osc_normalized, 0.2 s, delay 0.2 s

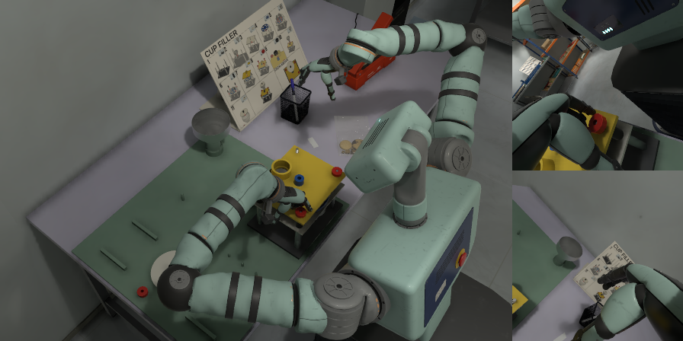R 475 -239 1096, 0 0 -100, 100 0 0, 81, tips 13 -10 103, 18 89 104, 3 90 105. L 347 37 941, 0 0 -100, 50 87 0, 61, tips 12 10 103, 13 -89 104, 5 -37 62. Base. Camera -29 643 1993, 40 -49 -78, -78 -62 -1

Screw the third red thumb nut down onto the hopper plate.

[-0.002, -0.003, 0.000, 0.000, 0.000, 0.000, -1.00, 0.000, 0.000, 0.000, 0.000, 0.000, 0.000, 0.000, 0.000, 0.000, 0.005, 0.099, 0.000, 0.000, 0.000, 0.000, -0.50, 0.000, 0.000, 0.000, 0.000, 0.000, 0.000, 0.000, 0.000, 0.000, 0.000, 0.000, 0.000]
